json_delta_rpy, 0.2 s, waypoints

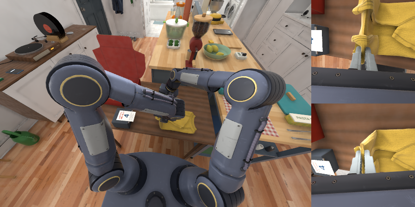R 491 30 144, 0 31 -95, -1 -95 -31, 6. L 364 30 146, 34 29 -89, -1 -95 -31, 8. Base. Camera 46 11 687, 60 9 -80, 15 -99 0

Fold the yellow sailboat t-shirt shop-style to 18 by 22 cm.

{"right": {"position": {"x": 0.2, "y": -23.2, "z": 3.0}, "rotation": {"roll": 3.5, "pitch": 0.1, "yaw": 0.0}, "grip": 0.04}, "left": {"position": {"x": 0.1, "y": -23.1, "z": 3.2}, "rotation": {"roll": 3.1, "pitch": -0.5, "yaw": 0.0}}, "base": {"forward": 0.1, "left": -0.2, "turn_left": 0.0}}
